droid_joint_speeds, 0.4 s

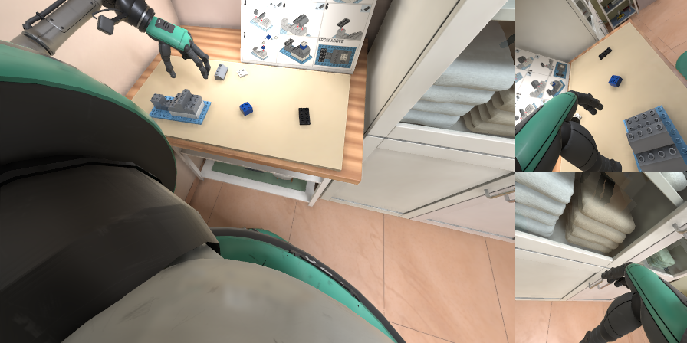R joints 97 80 -97 111 -121 58 -129, 527 -359 115, -1 0 -100, 99 -17 -1, 96, tips 15 -12 123, 21 106 124, 4 106 125, -13 107 122, -28 104 102. L joints -18 78 31 82 114 -82 -74, 401 518 112, -1 0 -100, -52 86 0, 86, tips 15 4 124, 24 -97 125, 6 -98 125, -10 -40 66, -22 -39 59. Torso joints 235. Base. Camera 112 39 465, 32 30 -90, 56 -82 -8

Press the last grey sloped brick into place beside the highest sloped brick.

[0.00, 0.00, 0.00, 0.00, 0.00, 0.00, 0.00, 0.00, 0.000, 0.000, 0.000, 0.000, 0.000, 0.000, 0.000, 0.000, 0.000, 0.000, 0.000, 0.000, 0.000, 0.000, 0.000, -0.11, -0.08, 0.14, 0.15, -0.24, 0.38, 0.67, 0.10, 0.000, 0.000, 0.000, 0.000, 0.000, 0.000, 0.000, 0.000, 0.000, 0.000, 0.000, 0.000, 0.000, 0.000, 0.000, 0.001, 0.000, 0.000, 0.000]
